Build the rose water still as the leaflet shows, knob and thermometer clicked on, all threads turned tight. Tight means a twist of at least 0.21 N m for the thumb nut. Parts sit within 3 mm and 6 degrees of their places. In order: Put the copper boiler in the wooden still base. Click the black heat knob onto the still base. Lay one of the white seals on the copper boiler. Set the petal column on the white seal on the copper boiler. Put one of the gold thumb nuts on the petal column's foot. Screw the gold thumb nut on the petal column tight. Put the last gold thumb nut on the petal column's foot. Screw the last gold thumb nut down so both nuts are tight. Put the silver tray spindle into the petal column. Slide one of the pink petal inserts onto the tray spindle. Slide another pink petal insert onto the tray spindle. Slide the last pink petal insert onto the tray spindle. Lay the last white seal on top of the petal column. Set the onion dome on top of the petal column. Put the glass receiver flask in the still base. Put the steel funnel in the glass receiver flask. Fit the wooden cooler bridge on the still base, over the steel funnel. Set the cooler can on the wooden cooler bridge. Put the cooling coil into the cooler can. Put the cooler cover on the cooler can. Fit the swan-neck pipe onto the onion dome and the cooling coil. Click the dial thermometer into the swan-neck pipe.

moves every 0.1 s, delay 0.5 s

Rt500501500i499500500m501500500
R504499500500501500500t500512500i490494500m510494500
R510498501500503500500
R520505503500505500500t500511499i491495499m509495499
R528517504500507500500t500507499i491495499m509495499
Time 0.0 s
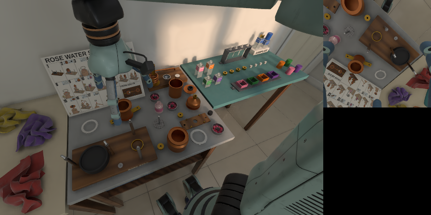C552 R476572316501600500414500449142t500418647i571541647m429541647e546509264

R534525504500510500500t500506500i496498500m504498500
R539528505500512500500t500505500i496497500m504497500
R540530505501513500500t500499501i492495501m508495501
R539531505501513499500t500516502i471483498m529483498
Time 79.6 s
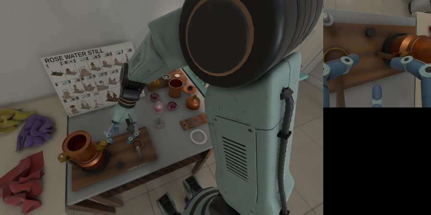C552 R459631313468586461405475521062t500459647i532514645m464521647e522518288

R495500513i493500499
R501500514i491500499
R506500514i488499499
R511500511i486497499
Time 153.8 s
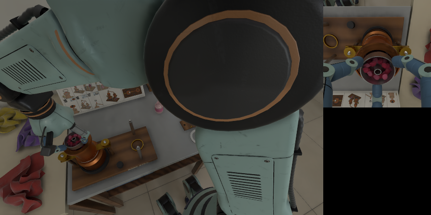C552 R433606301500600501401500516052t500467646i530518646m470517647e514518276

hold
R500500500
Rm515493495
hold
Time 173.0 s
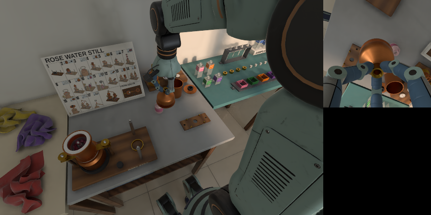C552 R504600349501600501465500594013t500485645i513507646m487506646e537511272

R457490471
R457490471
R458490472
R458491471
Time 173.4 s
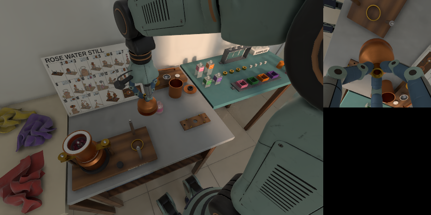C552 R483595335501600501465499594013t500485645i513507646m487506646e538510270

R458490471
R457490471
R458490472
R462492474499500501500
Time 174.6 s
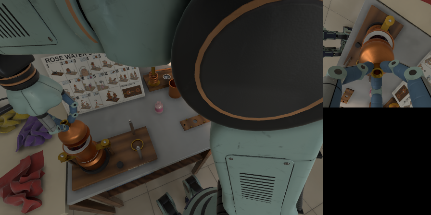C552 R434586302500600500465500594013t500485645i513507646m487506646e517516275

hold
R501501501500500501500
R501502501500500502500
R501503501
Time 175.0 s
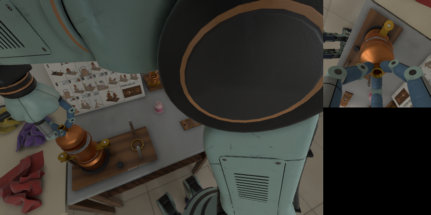C552 R433589301500600500465500594013t500485645i513506646m488507646e516516275

R500504500
R500505500
R500505500
R500504500
R500504500
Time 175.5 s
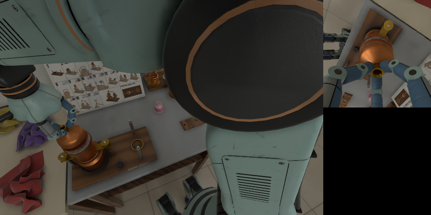C552 R433590301498600500465499594013t500485645i513506646m488507646e517516275

R500504500
R500503500
hold
hold
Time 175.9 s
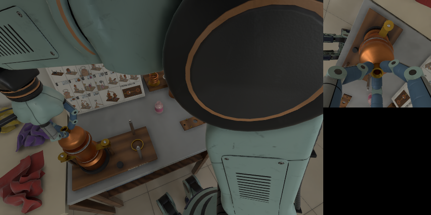C552 R433592301498600500465499594013t500485645i513506646m488507646e517516275

R500502500
R500503500
R500505500
R500506500i473485479m524489484
R500507500
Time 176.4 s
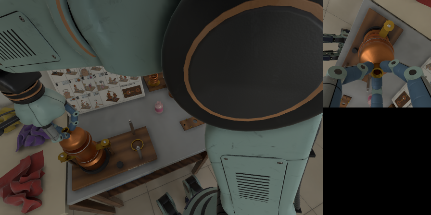C552 R433594301498600500465499594012t500485645i513506646m488507646e516516275

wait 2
R499503500500501499500t500514493i479489486m518492490
R500501500500502499500t500505498i492496496m506497497
R500501500t500499500i501500500m499500500
R500500500t500497500i502501500m497501500
R500494500500499500500t500495500i504502500m496502500
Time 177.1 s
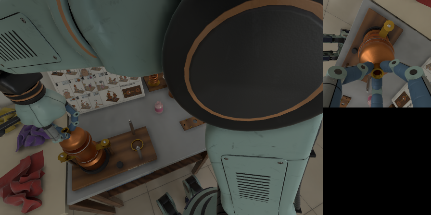C552 R433594301498600500465499594012t500485645i513506646m488506645e516516275

R500487501500498500500t500486500i511508500m488507500
R504483505i511508500
R510485510t500492501i507506501m492505501
R519495519m496503501
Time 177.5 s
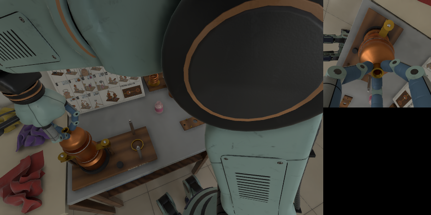C552 R433594301498600500466499594017t500483646i515507646m486507646e516516275

R527505528
R532510534
R534511535
R534511535
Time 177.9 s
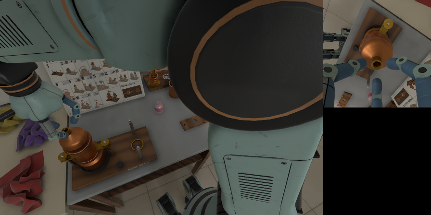C552 R435588303498600500464499593041t500470646i525514646m476513646e519515275

R535511537
R534511537501500499500
R535512537
R534511536
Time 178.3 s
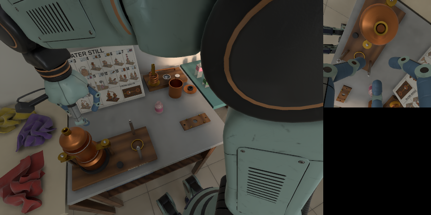C552 R446590315498600500465499594043t500470647i526515647m475515647e524514276

R535511536
R535511536
R534512536
R533514535
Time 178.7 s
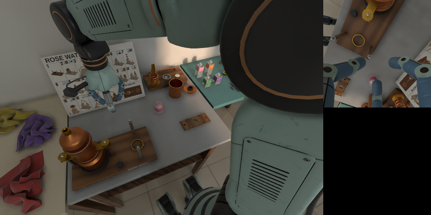C552 R461595330498600500465500593043t500470647i526515647m475515647e529513277

R533516535501500499500
R532522533
R529528531
R523535526500500499500
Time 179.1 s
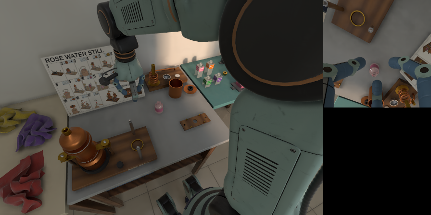C552 R479601348498600500465500593043t500470647i526515647m475515647e530514281

R519541521
R513543514501500499500
R507540508
R503531504
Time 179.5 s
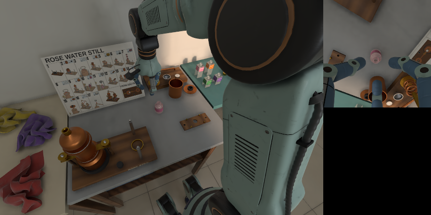C552 R491609361499600500464500593043t500470647i526515647m475515647e530516286

R502521501
R501510500
hold
hold
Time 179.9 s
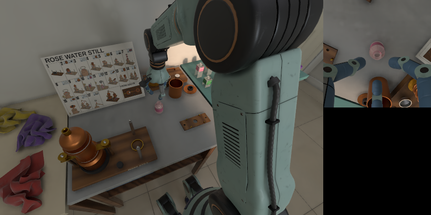C552 R499626368500600500464500593043t500470647i526515647m475515647e528521296

hold
R499510501t500505500i495497500m504498500
R498520501
R499522501t500505500i495497500m504497500
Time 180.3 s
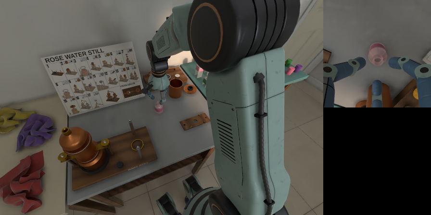C552 R499634369500600500464500593043t500470647i526515647m475515647e526524300

R500518501t500505500i495497500m504497500
R500510500t500505500i495497500m504497500
Rt500505500i495497500m504498500
Rt500505500i495496499m505498500
Rt500505500i495496499m505498500
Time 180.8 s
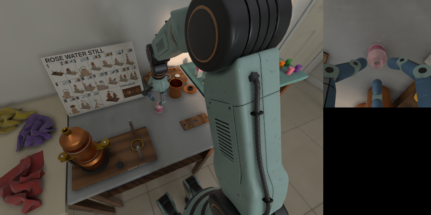C552 R499639369500600500464500593035t500475647i522513647m477513647e525526303

Rt500505500i495497500m504498500
Rt500500499i499500500m504497500
Rt500504498i496497498m504497498
Rt500510495i488492492m511493493
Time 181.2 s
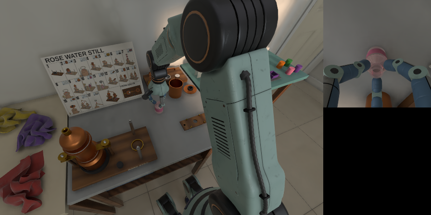C552 R499643369500600500464500593025t500480647i517510647m481510647e524527305

Rt500514494i484491490m514492491
Ri485491491
R500499500i486492492
R500494500
